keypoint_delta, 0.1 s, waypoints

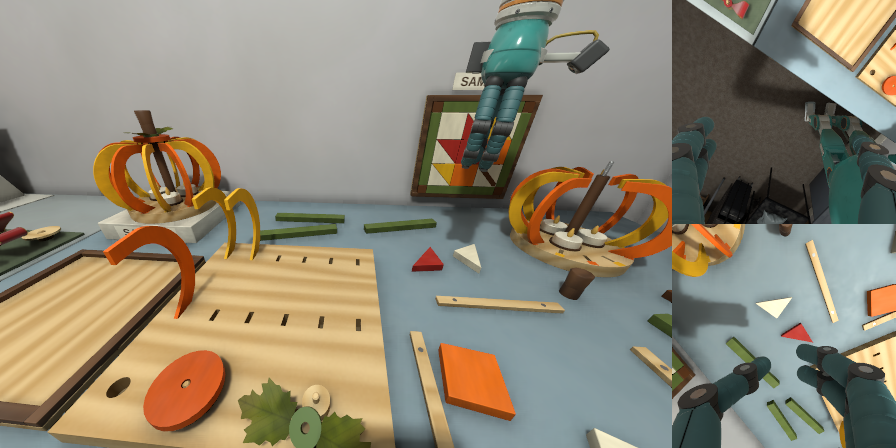R 207 69 337, -6 100 -1, -45 -3 -89, 24, tips 0 -21 145, 12 20 147, -12 20 146. L -417 -82 -76, 0 100 0, 90 0 43, 126, tips 0 75 145, 12 -74 147, -12 -74 147. Base. Head -25 29. Camera 235, 0 48 88, 100 0 0

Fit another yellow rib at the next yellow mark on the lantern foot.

R375497485514499493492500522t500500500i500500500m500500500 L500500501500500499500500499 B500500500 E498500
